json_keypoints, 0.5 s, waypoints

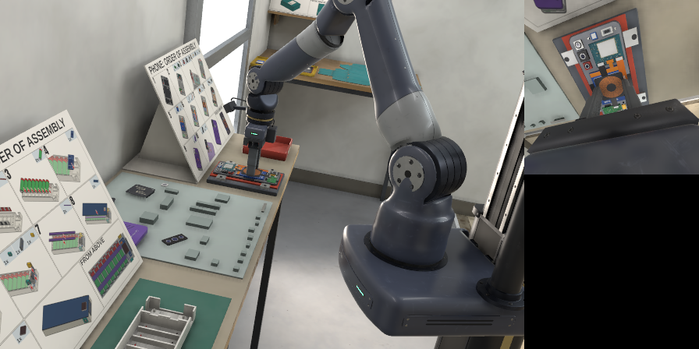R 301 -397 33, 0 0 -100, -35 -94 0, 38. Base. Camera 589 927 584, -21 -90 -39, -98 17 14
{"arm": {"points": [300.6, -397.4, 153.2, 310.8, -369.8, 33.3, 290.6, -424.6, 33.2]}, "base": [0.0, 0.0, 0.000]}

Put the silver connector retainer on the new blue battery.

{"arm": {"points": [299.5, -347.7, 173.3, 311.6, -336.2, 53.3, 288.3, -360.2, 53.3]}, "base": [0.3, -0.6, 0.000]}
